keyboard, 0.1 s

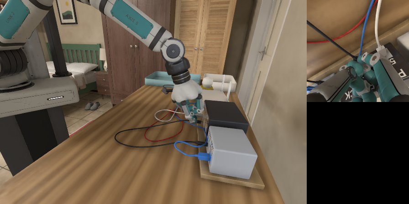R 151 271 473, 36 93 -7, 91 -37 -17, 25, tips 0 32 89, 8 0 144, -3 -12 124, 9 -14 107, -9 0 144. Base. Camera 1162, 0 40 92, 100 -1 0

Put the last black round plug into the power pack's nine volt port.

> d1 z7
